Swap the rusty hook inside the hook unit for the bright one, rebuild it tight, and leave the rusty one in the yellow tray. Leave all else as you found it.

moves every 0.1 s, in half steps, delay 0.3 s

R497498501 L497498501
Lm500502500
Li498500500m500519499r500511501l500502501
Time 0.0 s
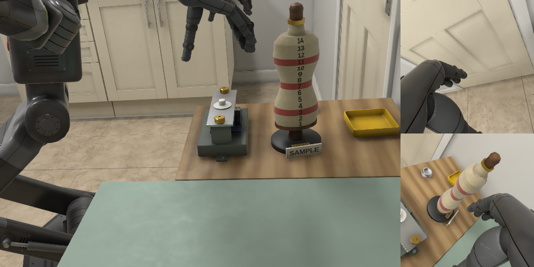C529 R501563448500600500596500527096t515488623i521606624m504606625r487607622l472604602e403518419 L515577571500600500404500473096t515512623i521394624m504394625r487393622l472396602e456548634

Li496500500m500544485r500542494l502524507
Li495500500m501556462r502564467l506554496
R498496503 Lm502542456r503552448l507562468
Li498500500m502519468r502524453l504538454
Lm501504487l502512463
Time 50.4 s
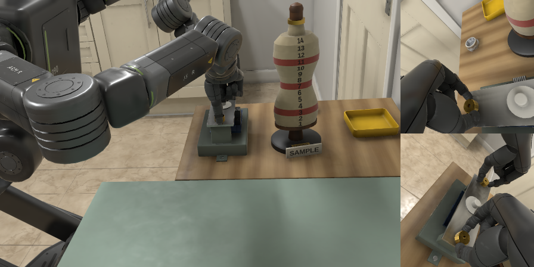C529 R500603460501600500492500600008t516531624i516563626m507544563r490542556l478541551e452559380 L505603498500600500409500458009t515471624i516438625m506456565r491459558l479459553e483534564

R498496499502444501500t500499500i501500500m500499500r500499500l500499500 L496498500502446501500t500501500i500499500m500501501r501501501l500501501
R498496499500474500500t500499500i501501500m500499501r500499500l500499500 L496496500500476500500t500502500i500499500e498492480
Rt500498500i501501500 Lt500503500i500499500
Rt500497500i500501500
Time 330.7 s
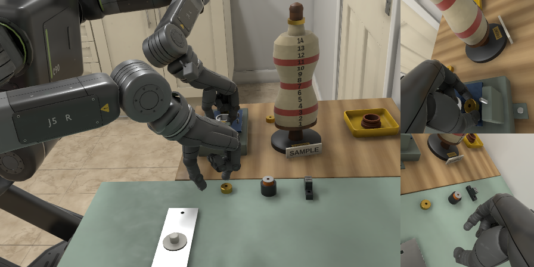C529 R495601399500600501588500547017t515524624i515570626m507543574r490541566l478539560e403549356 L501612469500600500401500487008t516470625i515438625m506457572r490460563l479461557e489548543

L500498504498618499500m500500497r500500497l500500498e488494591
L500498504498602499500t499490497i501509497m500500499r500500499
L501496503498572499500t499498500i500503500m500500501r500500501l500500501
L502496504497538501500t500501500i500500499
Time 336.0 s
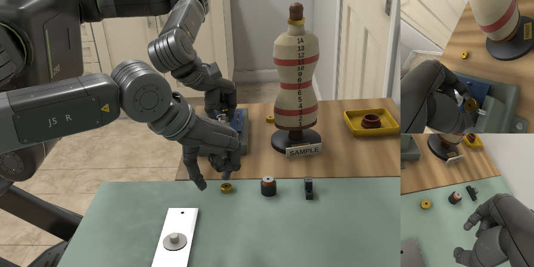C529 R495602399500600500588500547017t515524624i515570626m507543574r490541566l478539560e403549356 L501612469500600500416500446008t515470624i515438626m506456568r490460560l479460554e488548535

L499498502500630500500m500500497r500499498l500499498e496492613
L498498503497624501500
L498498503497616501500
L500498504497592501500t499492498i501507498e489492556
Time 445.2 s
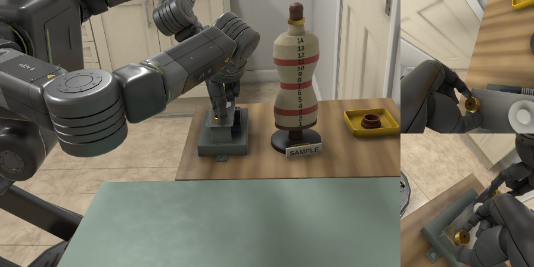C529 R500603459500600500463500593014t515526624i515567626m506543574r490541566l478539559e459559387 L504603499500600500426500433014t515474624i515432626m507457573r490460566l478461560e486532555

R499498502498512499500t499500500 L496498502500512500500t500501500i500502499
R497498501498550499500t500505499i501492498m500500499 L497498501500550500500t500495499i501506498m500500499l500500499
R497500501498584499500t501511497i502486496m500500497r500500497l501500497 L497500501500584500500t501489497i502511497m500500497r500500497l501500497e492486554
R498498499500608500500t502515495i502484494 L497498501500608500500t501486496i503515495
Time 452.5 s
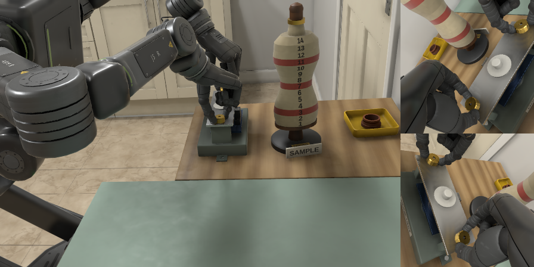C529 R500603460499600500589501545008t516531624i516563625m506544565r490541558l479540553e448553376 L504603499500600500428500569007t515469624i515437625m507456565r490460558l479459553e473527589

R500498500500572500500t501514496i501486496l500501499 L498496499499570502500e513586520
R500498500499576502500 L497498501499576502500i503516495r500499499e518612516
R498498499497574501500t501510497i501491497e547496560 L497498501499574502500t501492498i502511497e521604501
R498498499500556500500t501504499i501498499 L497498501497558501500t500498499i500503499
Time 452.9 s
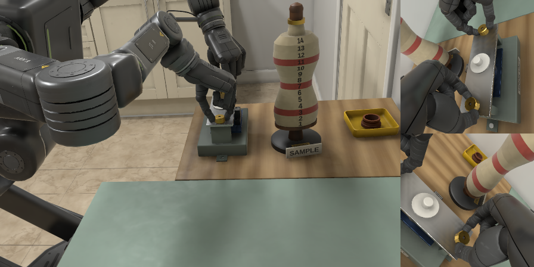C529 R500603460500600500600500499008t516531624i516563625m506545563r490542556l478541551e456553384 L504603499501600500466500594008t515469624i515437625m507456563r490459557l478458552e473534593

R498498499500534500500t501500500i500501500l500499501 L497496501500536500500t500501500i500499500r500501500
R498498499500508500500t500499500i500502500 L496496500500510500500t500501500i500499500
R498498499500486500500i500503500 L496498500500486500500t500502500i500499500
R498498499500456500500t500499500 L497500501500456500500t500502500i500498500e487472518
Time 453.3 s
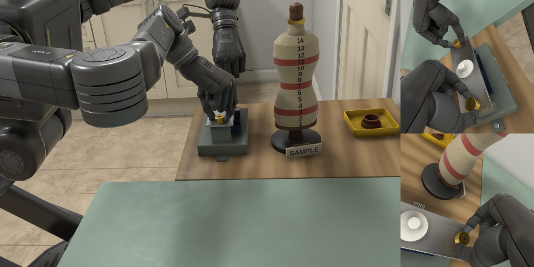C529 R500603460500600500591500458010t516529624i516563625m506545563r490542556l478542551e463553392 L505603499500600499508501600009t514470624i515436626m507455563r490458556l478458551e476548592

R498498499500434500500 L500498500501432498500t500502500
R497498498500422500500e451496439 L500496500501422498500
R497498498500420500500 L498496499500422500500
R497498501500422500500 L497498498499422502500m500500501r500500501l500500501e499496497
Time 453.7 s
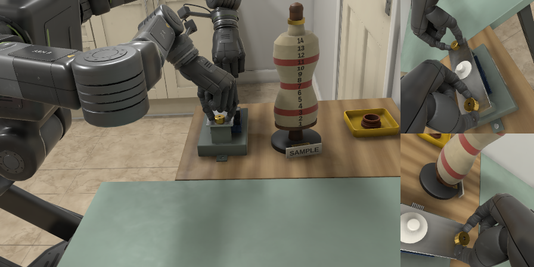C529 R500603460500600500596501472013t516528624i516566625m506545563r490542556l478541551e459553387 L504603499499600499494501600013t514472624i515433626m507455563r490459556l478458551e474544594

R497498501500420500500i500501500m500499504r500498502l501499502 L497500498500420500500e510526492
R500498500502412501500m500499505r500497503l501499504 L500498500500410500500m500500502r500500502l500501501
R498500499502404501500t500499500m500500506r500499506l501499503e463490468 L500498500498404499500m500501505r500502503l500501501
R498498499503404499500r500500505 L500496500498402499500m500501505l500500502
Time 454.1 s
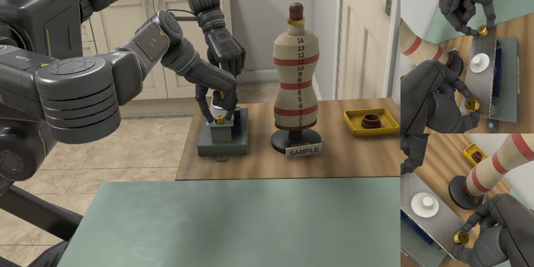C529 R500603460499600499598501522013t516527624i516566625m506545563r490542556l478541551e450552378 L504603499500600500447500585014t514473624i515432626m507455563r490459557l478458552e474541595

R498498499501406498500i499501500m500500502l500500502 L498498499501404498500t501501500m500501505r500500502l500500503
R500498500501406498500m500500502r500500502 L498498499500404500500m500500505r500500502l500500503
R499498502500406500500 L498498499500406500500m500500505r500499504l501502504e538494408
R499498502500402500500m500499503r500500502l500500502 L500498500500402500500m500500502
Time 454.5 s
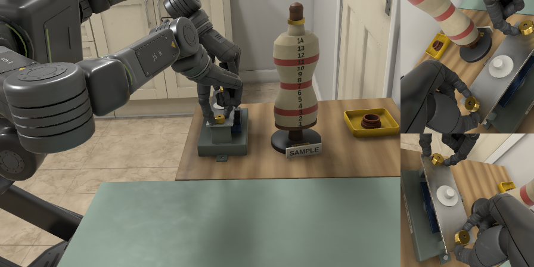C529 R500603459499600499568501573014t516527624i516567625m507545569r490540562l479539555e445552373 L504603499500600499408500539014t514473624i515432626m507457568r490461560l478459554e479543586

R496498502500396500500i500499500m500500502 L499498502502396501500m500500502r500499503l501501503e528478395
R496498502502388501500m500499501 L497500501502390501500r500500502e516446383
R496498502502384501500m500500501 L497498501502386501500r500500502e501414381
R496498502503392499500t499503500i500498500m500500502r500500501l501500502 L497496501502392501500t500498500i500505499l500500501e493424394
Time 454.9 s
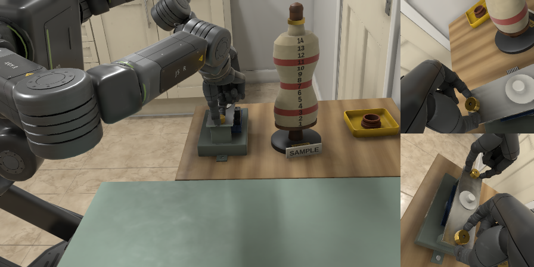C529 R500603459500600499513501599014t516527624i515568625m507544572r490540564l478539557e451556378 L504603499501600499402501478014t515474624i515432626m507457572r490460564l479461558e486542569

R499498502501422498500t499505500i500496500 L499496502500420500500t500496500i500506500
R499498502498454499500 L499498502500454500500
Rt500504500i500498500 Lt500496500i500499500
R499498502498494499500t500502500i500501500 L497498501t500498500i500504499
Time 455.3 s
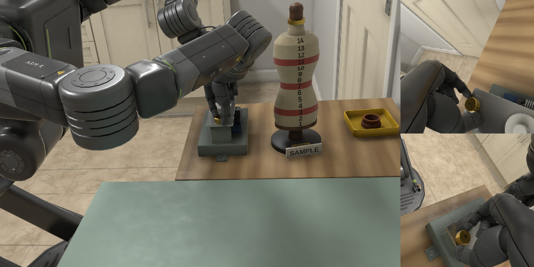C529 R500603459500600501445500584012t515528624i515567625m507544573r490540565l479539559e461558390 L504603498500600500440500420012t515473624i515434625m507457573r490460566l479461559e486529550

Rt501505499i501495499l500500499 L497498501500500500500t501493498i502509497m500500499r500500498l500500498
R497498501t501510497i502489497m500500497r500500497l500500497 Lt501488497i502515496m500500497r500500497l501500497
Rt501514495i502484495 Lt501487496i502515495
Ri502486496m500500497 Lt501487496m500500497r500500497l501499497
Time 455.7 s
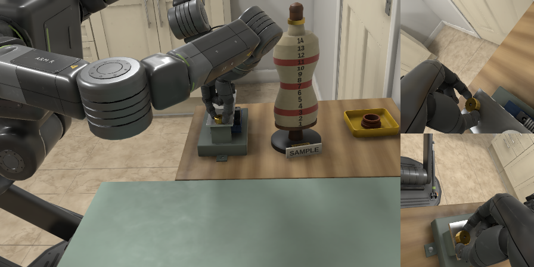C529 R500603459500600500435500576009t515531625i515566625m507544574r490540566l479539560e462558392 L504603499500600500451501413009t515470624i515437626m507457573r490460566l478461559e486530549

R497498501500504500500i502486496m500500497r500500497l501501498 L497496501500506500500m500500497r500500497
R497496501500512500500m500500497l501501498 L497496501500512500500m500500497l500500498
R499498502500540500500m500500497r500500497l501501498 L499498502500540500500m500500497r500500497l500500498
R499498502498576499500m500500497r500500497l500500498 L499498502500574500500e491478544
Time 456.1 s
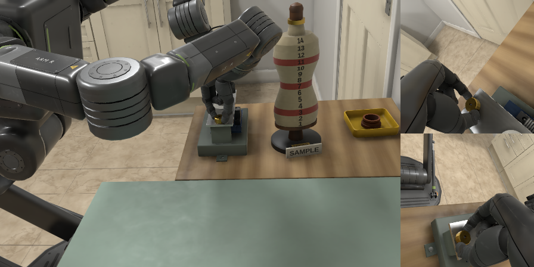C529 R500603459500600500435500576007t515532624i515564625m507544571r491540562l479540557e462558392 L504603499500600500450501413008t515470624i515438625m507457570r490460562l479460556e486530549

R498498499498602499500 L499498502500602500500m500500497r500499497l500499498
R498498499500614500500t502514496m500500497r499501497l500500498 L497498501500614500500
R500498500501612498500e459496460 L497498501498612499500m500500497l500499498e480494596
R500498500501604498500m500500497l500501498e451472453 L497498501498604499500m500499498r499499498
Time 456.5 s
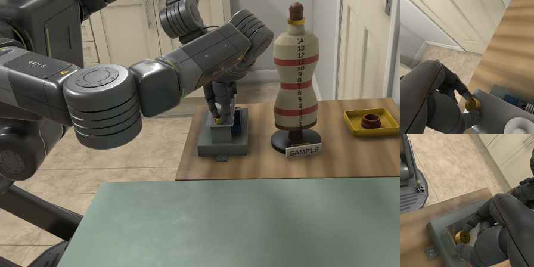C529 R500603459500600499471501596007t514532624i515564625m507544567r491540559l479540554e456558384 L504603499500600501420500440008t516470624i515438625m507457567r490460559l479460553e484527556

R500498500501598498500 L497498501500598500500
R498498499501596498500 L497498501500594500500
R500498500500594500500m499501499r500502499l500501499e493488496 L497498501499592502500t500488497i503515496m500499499r500498499e469512584
R500498500500592500500 L497498501499590502500
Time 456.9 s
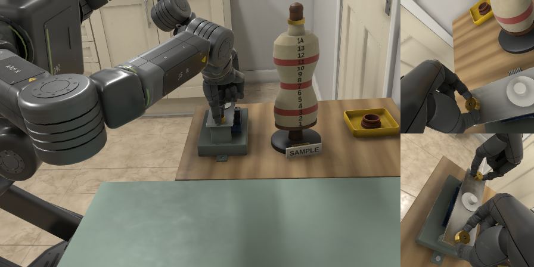C529 R500603460500600499538501592007t515532624i515564625m507544564r490541557l479541552e447554374 L504603499501600500400501505008t516469624i515437625m507456564r490459556l478459552e480526574

R500498500500592500500 L497498501499590502500e469496554
R500498500498588499500 L496498502499586502500i502516495e474488534
R500498500498580499500 L497498501499578502500
R501498498498574499500 L497498501497572501500
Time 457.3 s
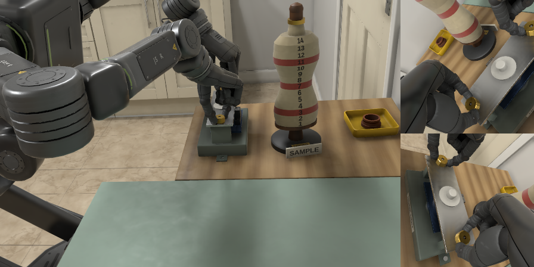C529 R500603460499600500584501555007t515532624i515564625m506545563r490543556l478542551e446553374 L504603499500600501420500560008t515468624i516436626m507455563r490457556l478459551e475528587

R500498500500568500500 L498498499497568501500e501534517
R498498499500570500500 L498498499499568502500e511572521
R498498499500574500500 L498498499499572502500e517602518
R501498498500578500500t501513496i501489497 L497498501499576502500t502490497i502514495e520612505
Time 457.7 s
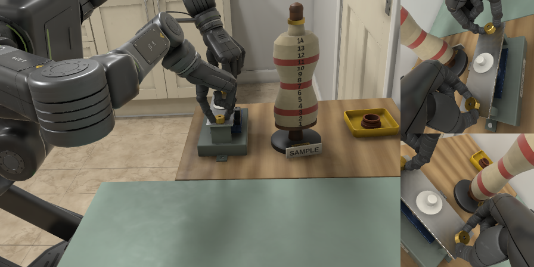C529 R500603460500600500600500509008t515531624i515563625m506545563r490543556l478542551e453553381 L504603499501600500458501591008t514468624i515436626m507455563r490457556l478459551e472528591

R500498500499564502500t501506499i501495499 L496498502500566500500t501495499i501506499
R498498499497544501500t501500500i500501500 L497498501500546500500t500501500i500499500
R497498498499518502500t501500500i500502500 L496498500500518500500i500499500
R497498498500496500500t501499500i500503500 L496498500500496500500t500502500i500499500
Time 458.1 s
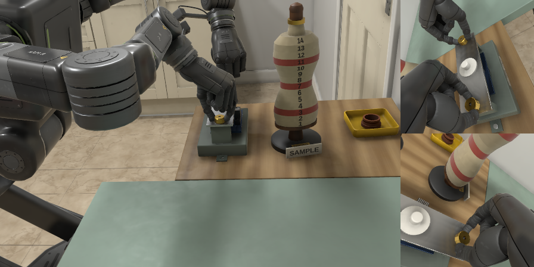C529 R500603460500600501593500463009t515530624i515563625m506545563r490543556l478542551e461553391 L504603499500600499502501600008t515469624i515436626m507455563r490457556l478459551e476546593

R498498499500468500500t500499500i500502500 L497498501500468500500t500502500i500498500
R500498500500442500500i500502500e466494453 L500498500501442498500t500503500i500497500e487464518
R498498499500424500500t500499499i499500500 L500498500501424498500t500502500
R498498499500420500500i500499500 L498498499500420500500
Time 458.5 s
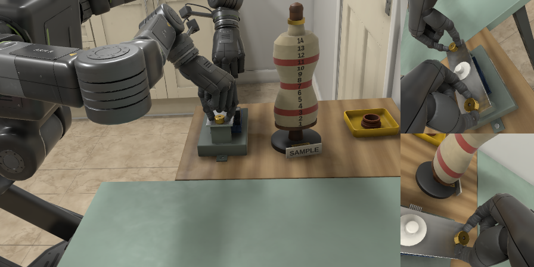C529 R500603460500600500593500462012t516528625i516566625m506545563r490543556l478542551e462553391 L504603499500600499503501600012t515471624i515434626m507455563r490457556l478459551e475547593

R497498498500420500500i500499500 L497498498499422502500m500501502r500501501l500501501e496478500
R497498501502420501500 L497498498500422500500m500501504r500501502l500501502
R497498501502416501500t500499500m500500502r500499502l500499501e455498455 L498498499500416500500m500501504l500501503
R497498501503410499500i500501500e459490463 L500498500500408500500m500500504r500501502l501501503
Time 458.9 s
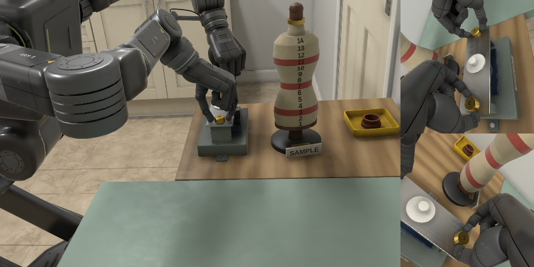C529 R500603459499600499599501510013t516527624i515566625m506545563r490543556l478542551e454553381 L504603499500600500456500590015t514473624i515432626m507455563r490457556l478459551e473539595

R498498499503406499500 L500498500500404500500i500500499
R500498500503406499500m500499502r500500501l500500501 L500498500501404498500r500500502
R500498500500408500500 L498498499501408498500m499500502r500500502l500500502
R500498500500406500500i500499500r500500501l501500501 L498498499500406500500i500501500m499501503r500501504
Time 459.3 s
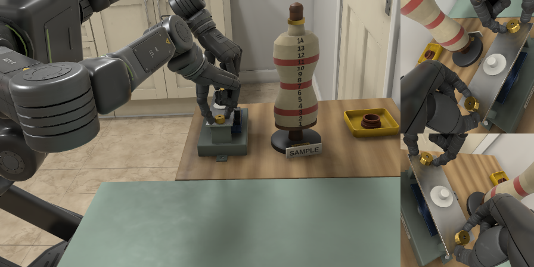C529 R500603459499600499578501563014t515527624i515567625m506545564r490542558l478541552e446551374 L504603499500600500415500552014t514473624i515432626m507456568r490459559l478460555e476538590

R497498501500404500500 L500498500500404500500m500501504r500501505l500500503
R496498502501400498500m500500502r500500502l501499502 L500498500500400500500t501501500m500501503r500501505l501501502e531500404
R496498502501392498500 L497498501500392500500m500500502r500500502l500500502e524488393
R496498502500386500500m500500502r500499501 L496498500502386501500m500499502r500500502l500500501e511452387
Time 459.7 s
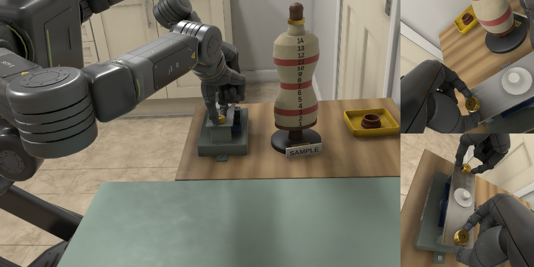C529 R500603459499600499529501596014t515527624i515567625m506544566r490542559l478541553e448554375 L504603499500600500400500494014t514473624i515432625m506457571r490459563l478460557e483539575

R497498501500384500500t500499501i499500500m500500504r500499503l500499503 L497498501502384501500l500500501e498432386
R499498502500404500500t500503500m500500507r500499506l500499505 L499496502502404501500t500496500i500504500e493444413
R499498502500438500500t500504500 L497496501500438500500
R499498502500474500500t499505500 L497498501500476500500t500496500i500504500
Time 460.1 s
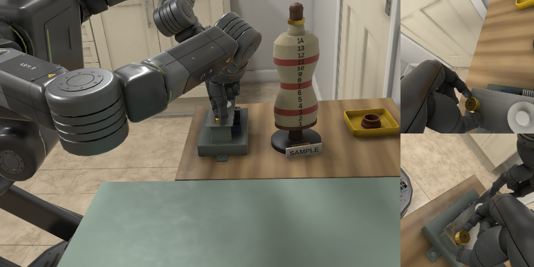C529 R500603459500600499459501591014t515526624i515567625m506543568r490541561l479540555e458558386 L504604499500600500428500430015t515474624i515432625m507456573r490460566l478461559e486532555

R497498501500502500500t499504500 L499498502500502500500t499496500i500505500
R497498501498538499500t500503500 L499498502500538500500t500499500i500502500
R497498501498576499500t501500500i500499500 L499498502500576500500t501494498i501506498m500500499r500500499l501500499
R497498501498602499500t501504499i501494499m500500499r500500499 L496500502500604500500t501488496i502511496m500500497r500500497l501500497e489480571
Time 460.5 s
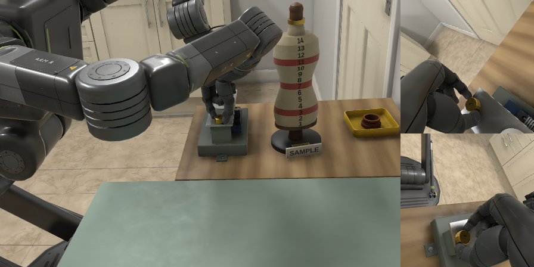C529 R500603459500600500437500578010t515531624i515567625m506543574r490541566l478539559e462558391 L504603499500600501449501414010t515471624i515436626m507456574r490460566l478461559e486529549

R497500501500614500500t501509497i502489497m500500497r500500497l501500498 L496498502500614500500t500486496i502514496
R499500502500610500500t501513496i502486496e444478442 L496498502500610500500i502514496m500500497r500500497e479490595
R499498502501606498500m500500497r500500497l501501497 L499498502498604499500m500500497r500500497l501500497
R499498502501598498500m500500497r500500497 L499498502498598499500m500500497e471504595
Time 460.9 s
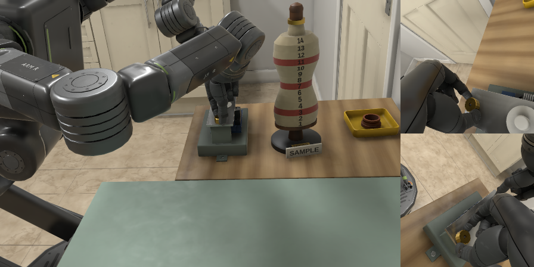C529 R500603459500600499489501599007t515532624i515565625m506543573r490541565l478539559e453558380 L504603499500600501410501456008t517469624i515437625m507456572r490460564l479461557e484526560

R500498500501594498500t502512496m500500497r500500497l501500498 L499498502499594502500t497489496m500500497r500500497
R500498500500594500500m500500497r500500497l500500498 L497498501500594500500t496489496m500500497r500500497l500500498
R500498500500592500500t502513496m500500497r500500497l500500498 L497498501500592500500e468508574
R500498500500592500500e518500516 L498498503500590500500t494489497m500500497r500499497l500499498
